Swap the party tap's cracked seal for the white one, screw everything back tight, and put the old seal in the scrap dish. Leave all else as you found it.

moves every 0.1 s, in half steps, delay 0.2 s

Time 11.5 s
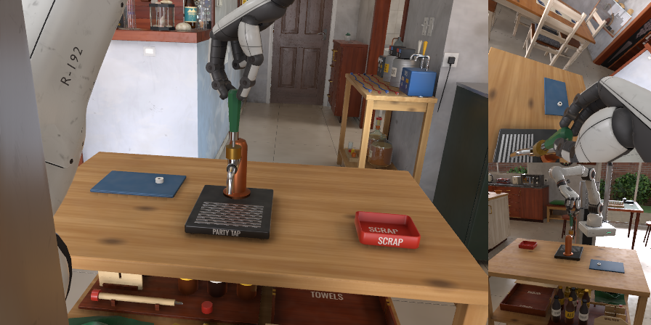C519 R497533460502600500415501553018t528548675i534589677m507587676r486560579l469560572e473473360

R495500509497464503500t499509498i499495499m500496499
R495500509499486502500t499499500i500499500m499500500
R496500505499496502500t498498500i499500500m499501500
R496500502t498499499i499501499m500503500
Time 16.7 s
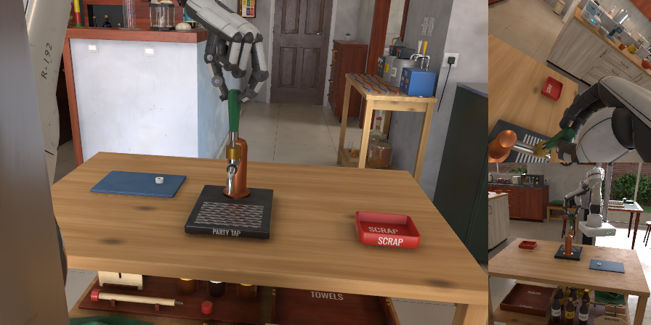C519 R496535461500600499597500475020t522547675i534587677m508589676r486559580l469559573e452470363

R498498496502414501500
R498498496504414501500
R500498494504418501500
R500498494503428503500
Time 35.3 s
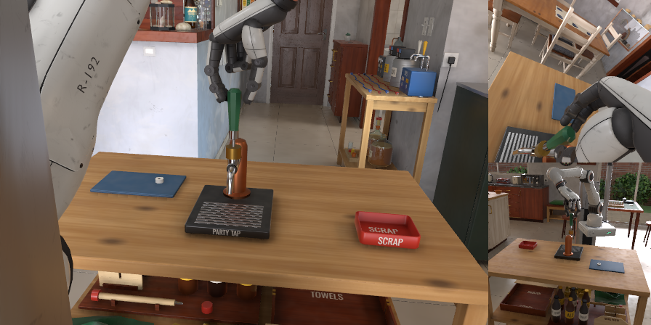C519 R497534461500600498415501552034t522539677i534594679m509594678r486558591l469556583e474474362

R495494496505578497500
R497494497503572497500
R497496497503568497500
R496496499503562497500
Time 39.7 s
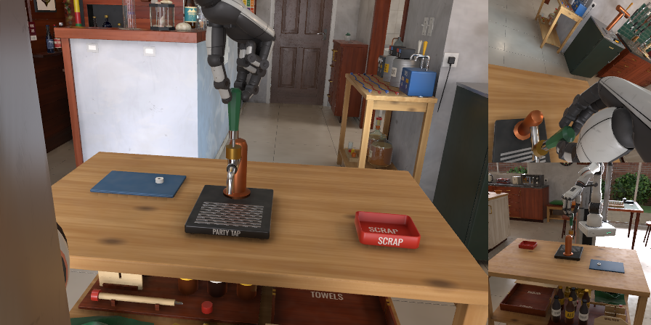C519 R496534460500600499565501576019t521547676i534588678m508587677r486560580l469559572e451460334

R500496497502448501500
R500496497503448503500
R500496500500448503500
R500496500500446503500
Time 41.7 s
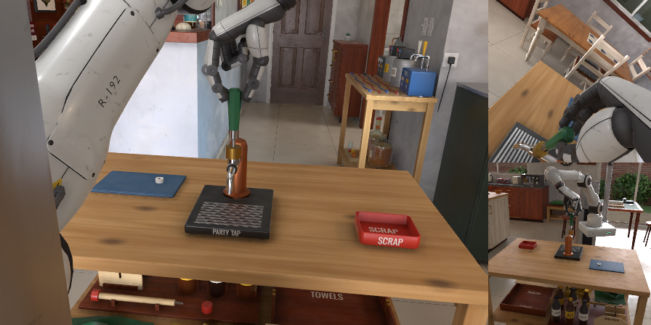C519 R497534461500600501401500513023t522544676i534590678m508588678r486560580l469559572e480485374

Rt500495500i500504500r500496504
Rm501503500r500498508l501497507
R500498497500506500500t500499500i499500500r500499506l501499504
R500498497500530500500m501501500r500500504l501498508
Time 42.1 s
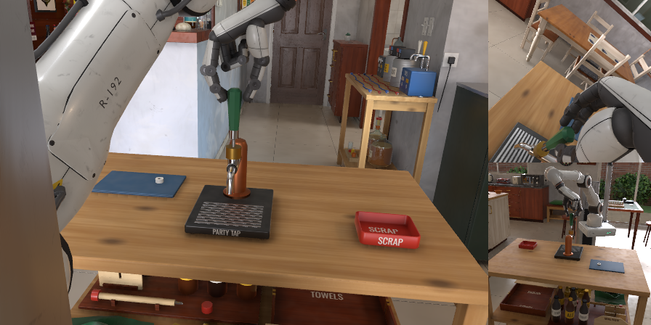C519 R497534461500600500401500513032t522540676i534594678m508592677r486559582l469558574e480485374

R498496496501554498500r500500503l501499506
R497494495501568498500r500500503l501498504
R497494495503576500500r500500503l500500502
R498496496504582498500r500500503l500500501
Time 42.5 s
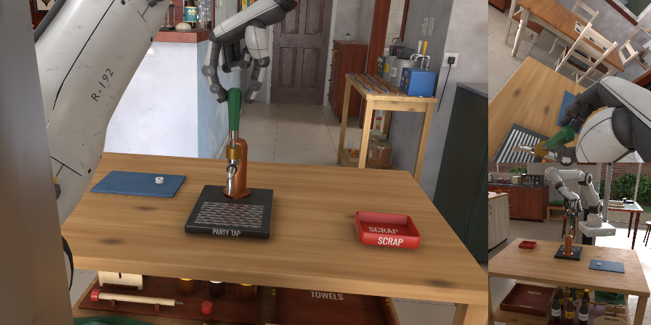C519 R497534461500600499406500534034t521539676i533594678m509594678r486557589l470556582e477479368

R497494495504582498500r500500503
R497494495504578498500
R498496496504576495500
R497496497504570495500
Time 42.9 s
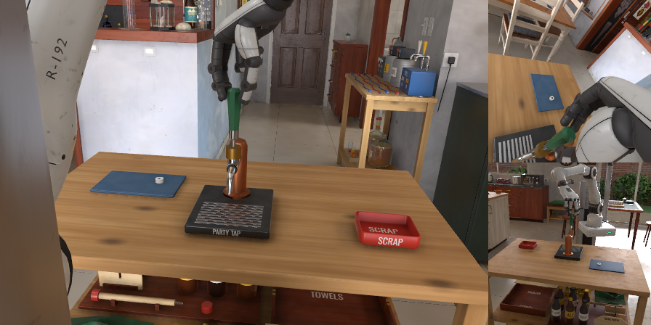C519 R497534460499600498440501580033t522539676i533594678m509594678r486557593l469555584e467467351

R496496499503564497500
R497496497503560497500
R497496497503556497500
R496496499501552496500
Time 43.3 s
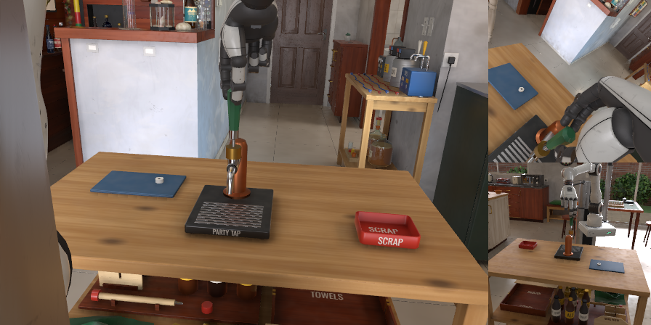C519 R497534460499600499490501599033t522539676i533594678m509594678r486557594l470555585e458461338

R497496500501552496500
R497498500500552497500
R496498499500552497500
R497498500500554497500
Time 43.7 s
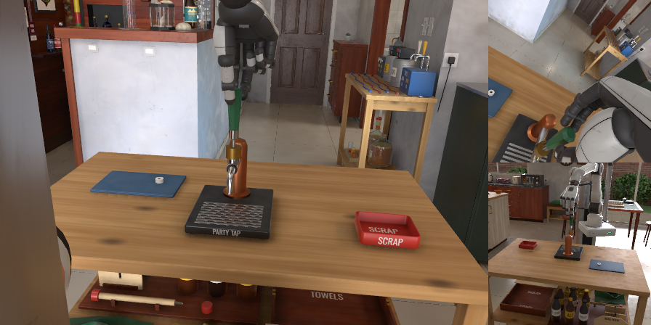C519 R496534460499600500531501595033t522539676i533594678m509594678r486557594l470555585e453460333

R497498500500558497500
R497498500500566497500
R499498502500574497500
R499498502497580497500
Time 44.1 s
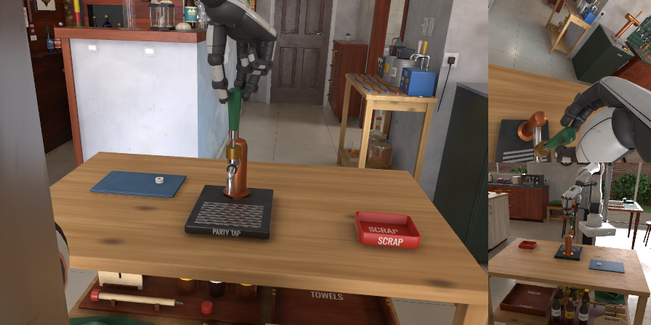C519 R496534460499600500567501574033t522539676i533594678m509594678r486557594l470555585e451460333

R499500502497584497500
R499500502497586497500
R500500500497586497500
R502500501497580500500
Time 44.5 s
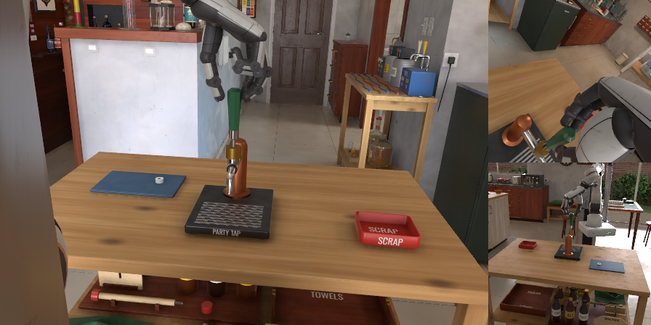C519 R496534460499600501597500524033t522539676i533594678m509594678r486557594l470555585e451463345

R499500502497576500500t500502500i500497500m500498500
R500502500497570500500t500504500i500494500m500496500
R500502500497564500500t500504500m500496500
R501502498497552500500t500504500i500499499m500496500
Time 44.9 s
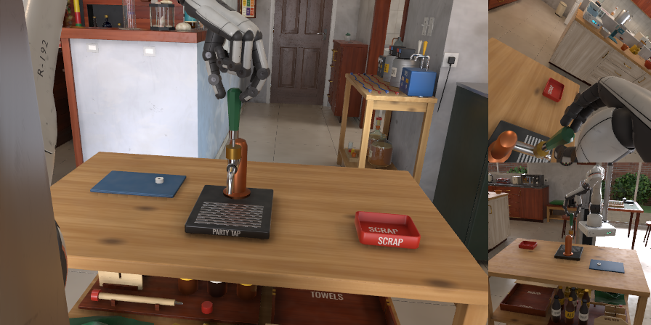C519 R496533461500600501593500463033t522540676i533593678m509594678r486557594l470555585e452472365

R498502499499528502500t500503500i500501499m500496500
Rt500503500i500501500m500501500
Rt499504500i500501500m500501500
Rt500506498i499497499m500495498r500500499
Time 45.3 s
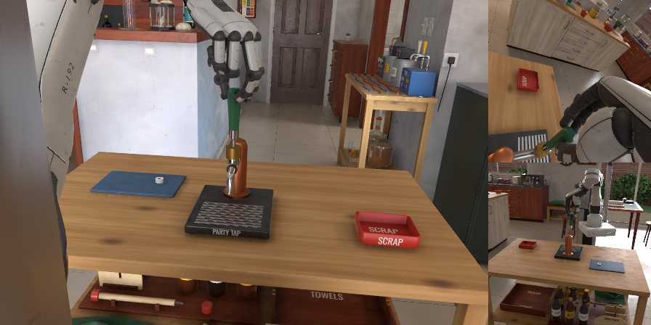C519 R496534461501600501573500432025t522544676i534591678m509590678r486557594l470555585e455481378

R500498497497494500500t501514496i499492498m499490497r500500496l501501496
R501498496498472499500t502518494i499489497m499488496
R498498496500450500500r500500496l501501496
R498496496502438501500t502521493m500490496r500500496l501501496
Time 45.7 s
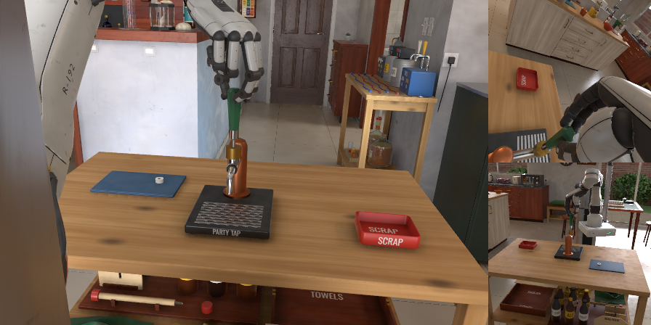C519 R496534461500600500574500433022t522546676i533590678m509589678r486557592l470556583e455481378

R498496496502430501500t501524492i498489497m500489496r500500496
R498496496503422500500t501526491i497488496m500487495r499501496l500501497
R498496496503418500500r499501496l500501497
R498496496503414500500r500501496l500501497
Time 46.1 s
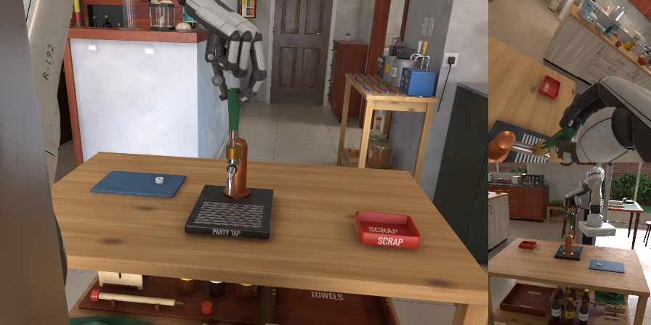C519 R496534461500600498596500472020t523547676i534589677m509588677r486557587l470557578e452471364

R498496496504412501500i498487496r500501496l500501497
R498496496504414501500
R500496497504416501500t500526491r499502498l500501498
R500496497503426503500
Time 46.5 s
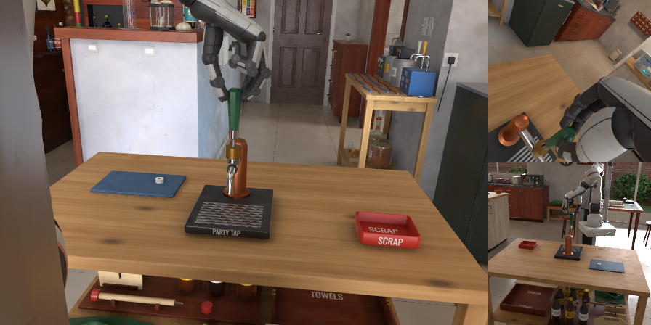C519 R496534460500600498594501534020t523547676i533589677m509588678r486558582l469558574e451462344

R500496497503436503500
R500496497504442501500r500502499
R500496497504446501500
R500496497503448503500
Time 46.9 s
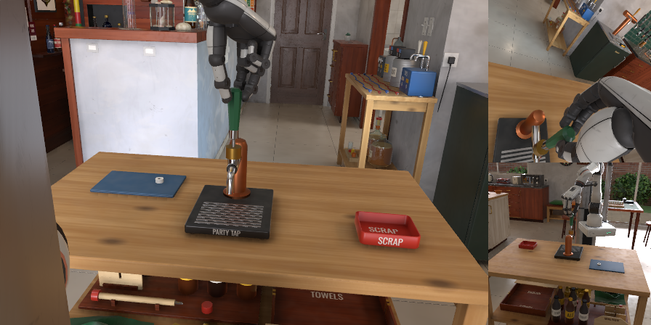C519 R496534460500600498560501580020t523547676i534589677m509588678r486560580l469559572e451460333

R501496498502448501500
R501496498502448501500
R501496498500446503500
R501496498500444503500
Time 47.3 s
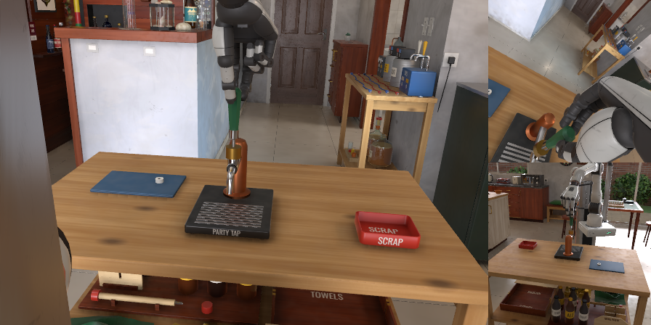C519 R497534460501600499524500597020t523547676i534589677m509588678r486561579l469559572e453460333

R500498500500440503500
R500498500500436503500
R500498500500430503500
R500498500499426502500
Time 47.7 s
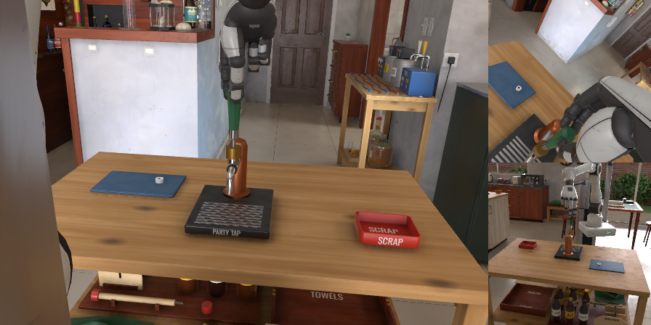C519 R497534460501600500481501598020t522547676i534589677m509588678r486561579l469559572e458462339

R500498500499422502500
R500498500497418503500
R500498500497420503500t499526490i498488496m500488495
R499498502496426502500
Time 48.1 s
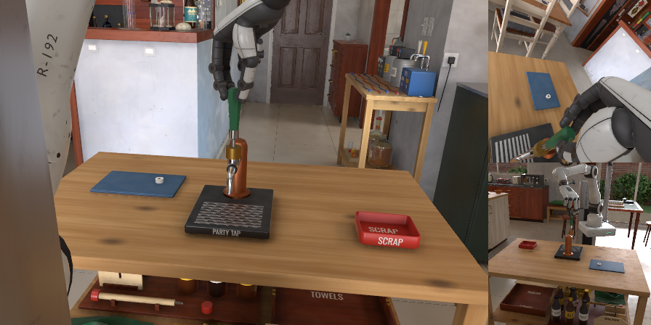C519 R497534460501600501432500573020t523547676i534589677m509588678r486561579l469559572e468468352

R497498500497432500500
R497498500497450500500t499513496i499494498m500494498
R497500500496476502500t500500501i499500500m500499500
Rt500499500i500501500m500501500
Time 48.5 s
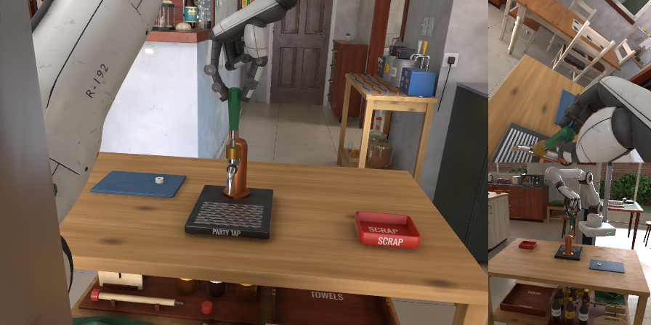C519 R497534461501600502403500524020t523547676i534589677m509588678r486561579l469559572e478480369

R497500497496498499500t500499500i500502500m500502500
R498500496t500499499i500502500m500503500
Rt500499500i500503500m500503500
Rt500498500m500503500
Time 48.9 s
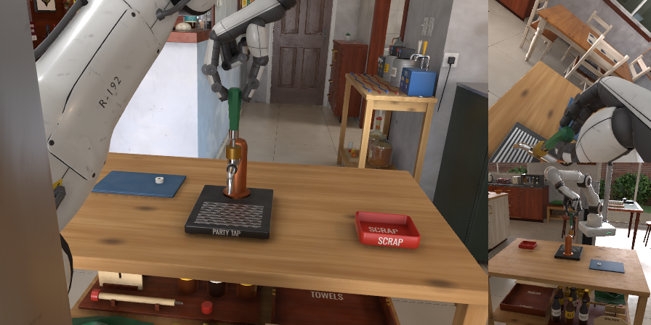C519 R497534461500600500401500513024t523544677i534591678m509589678r486561579l469559572e480485374

R500498497500506500500t500498500i500499500
R500498497500528500500t500497500i500499500m500502500r500499501l500499501
R500496494501552498500t499497500r500496504l501498505
R498496493501566498500i500501500r500497509l500498504
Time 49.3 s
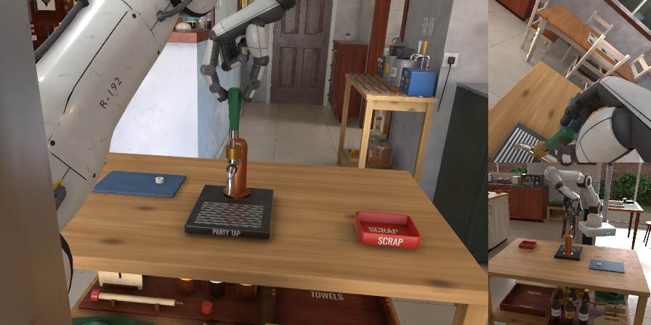C519 R497534461500600500401500514029t523542677i534593678m509593678r486561579l469559572e480485374

R497494495503576500500r500500507l501498507
R497496495504580498500i500501500r500499504
R497494495504582498500r500500503l500500504
R497496495504580498500r500500503l500500502
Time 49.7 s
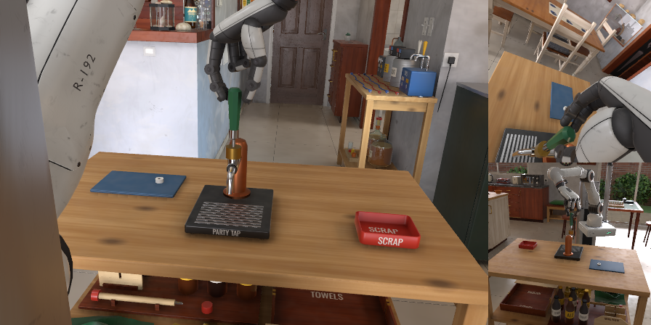C519 R497534461499600498418501557033t522539677i534593678m509594678r486558587l469557578e473473360

R497496497503576497500r500500503l501500502
R497496497504572495500r500500503l501500502
R497496497504566495500l501500502
R497496497503560497500r500499502l500499502
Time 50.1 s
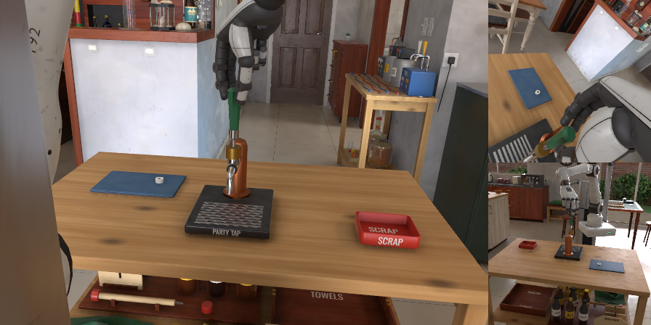C519 R497534460499600498465501594033t522539677i534593678m509594678r486558591l469556582e462464344

R496496499503554497500
R496498499501554496500
R497498497500554497500
R496496499501552498500l501500500
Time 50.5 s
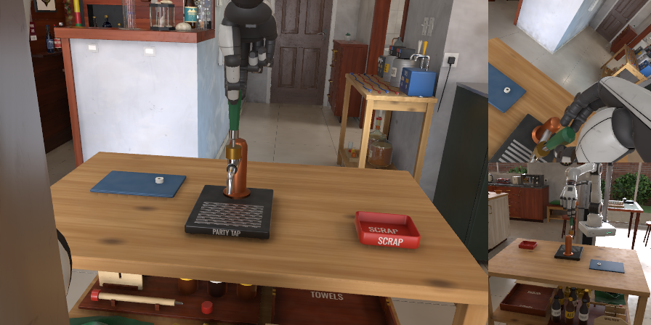C519 R497534460499600499510501599033t522539677i534593678m509594678r486557594l469555584e455460335

R497496500500552497500
R497498500500556497500
R497500500500558497500
R497500500500564497500
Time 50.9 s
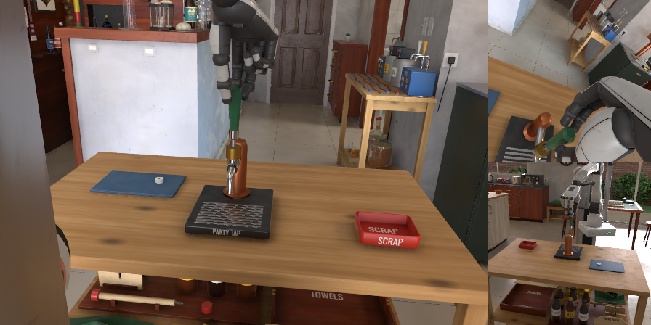C519 R496534460499600500548501587033t522539677i534593678m509594678r486557594l470555585e452460332

R499498502498574496500
R499498502497580497500
R499498502497584497500
R499500502497584497500
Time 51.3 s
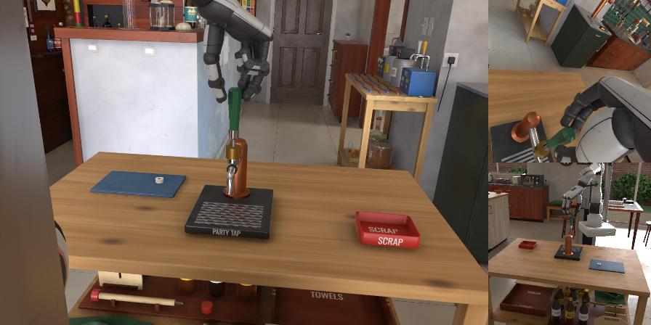C519 R496534460499600501584500554033t522539677i534593678m509594678r486557594l470555585e451461337

R499502502498584499500
R499502502497582500500
R500500500497578500500t499502500i500499500m500498500
R500502500496572499500t499505500i500497500m500495500
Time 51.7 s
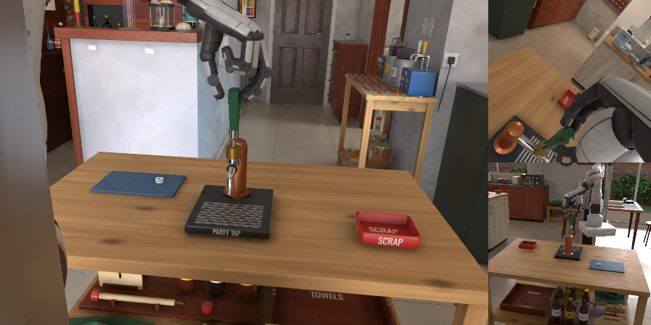C519 R496533461500600502600500493033t522539677i534593678m509594678r486557594l470555585e451466355

R501502498497564500500m500495500
R500502500497554500500t500504500i500497500m500495500
R498500499499530502500t500504500i500496500m500500499
R498502499499510502500t500504500i500501500m500501499
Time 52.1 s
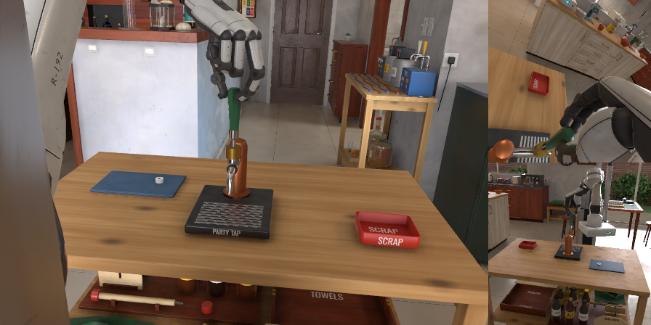C519 R496533461501600501582500442026t521543677i534591678m509590678r486557594l470555585e454477373

Rt500504500
Rt501506498i499497499m500495499r500500499l500500499
R500498497500494500500t502516495i498490498m499490497r500500496l500501497
R501498496500474500500t502519493i498488497m499488496l501500496
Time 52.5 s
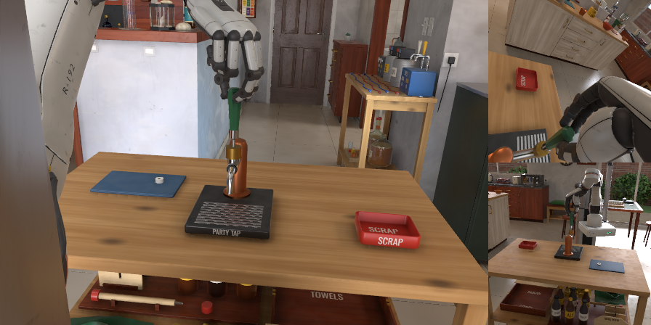C519 R496534461500600500573500432024t521546677i534592678m509591678r486557594l470555585e455481378

R498498496500452500500m500490497r500500496l501501496
R498496496500438500500t502522493i499489497m500490497r500500496l501501496
R498496496502430501500t502525491i498487496m500489495r500500496
R498496496502424501500t502528490i498486496m500487495r500501496l500501497
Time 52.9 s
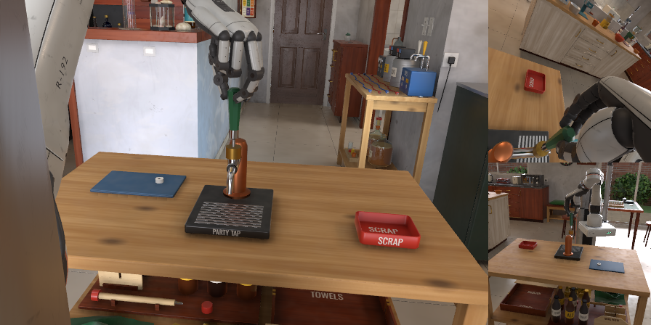C519 R496534461500600499585500447020t522547676i533589678m508588677r486557590l470556581e454476372

R498496496503418500500r500501496l500501497
R498496496503414500500r500501496l500501497
R498496496504414501500r499501496l500501497
R498496496504414501500
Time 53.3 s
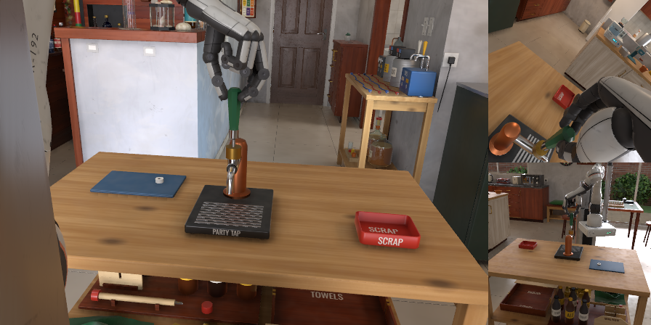C519 R496534460500600498600500500020t522547676i534589678m509588677r486557584l470558576e451466354

R498496496503416503500t502528490r499502498l500501498
R498496496503424503500
R500498497504434501500
R500496497504440501500m499487495r500502499
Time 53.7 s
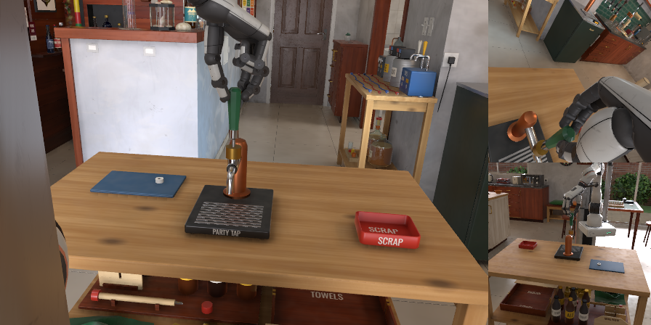C519 R496534460500600498579501561020t522547676i534589678m509588678r486559581l469559573e451461337

R500496497502444501500
R501496498502448501500
R501496498502448501500
R501496498500448503500
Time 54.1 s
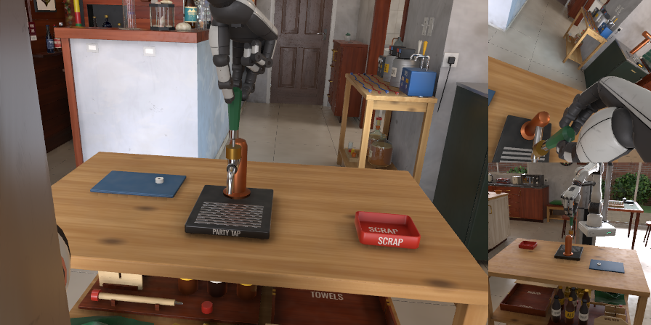C519 R497534460501600499543500590019t521547676i534589678m509588678r486561580l469559572e452460332

R501496498500448503500
R501498498500444503500
R501498498500440503500
R501498498500436503500
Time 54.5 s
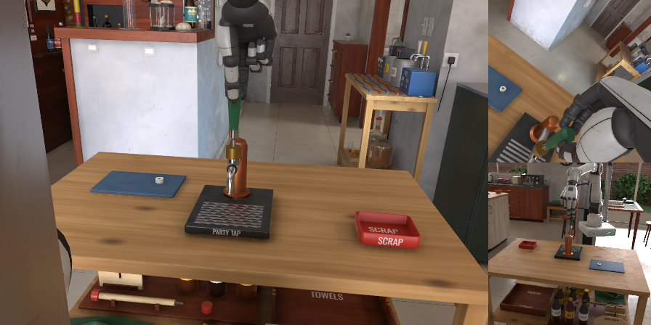C519 R497534460501600499505501600019t521547676i534588678m509588678r486561580l469559572e455460335

R500498500500432503500
R500498500499424502500
R500498500497420503500
R500498500497420503500
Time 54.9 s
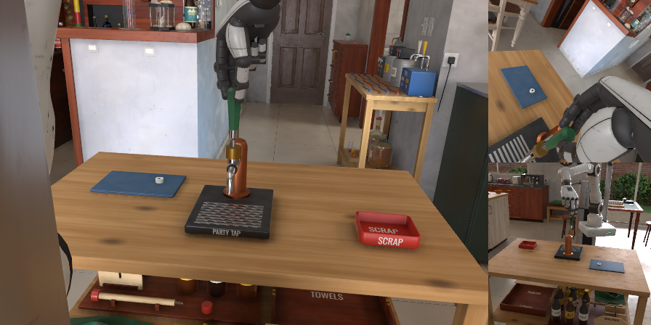C519 R497534460501600501458500591019t521547676i534588678m509588678r486561580l469559572e462464344

R500498500496420502500
R499500502496426502500
R499500502496432502500
R498498499496448502500
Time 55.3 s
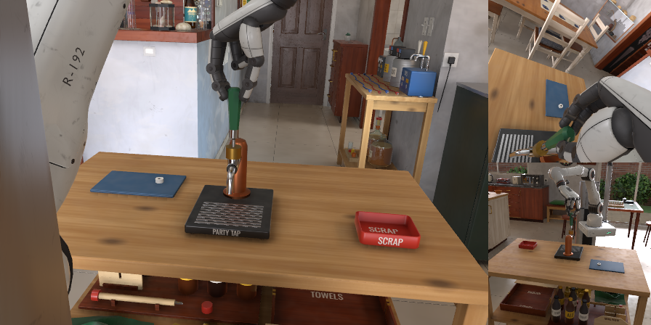C519 R497533460501600501413500549019t521547676i534588678m509588678r486561580l469559572e474473361

R498492499494474500500
R498490496496494499500
Rt501526491i498488496m500489496
R498496496t500519494i498491497m500492497
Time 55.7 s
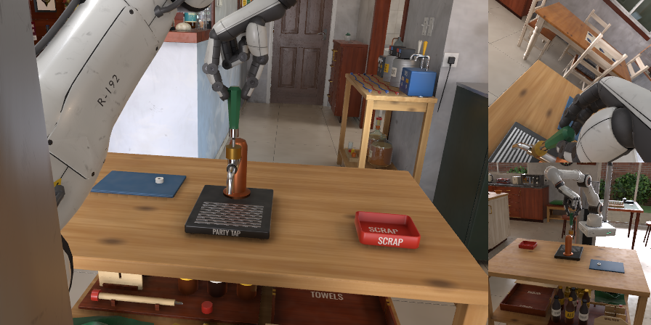C519 R497533461500600501401500514019t521547676i534588678m509588678r486561580l469559572e480485373

hold
Rt501519494
R498492496t502522493i498489497m500490496
R498476496t502525491i498488496m500489495
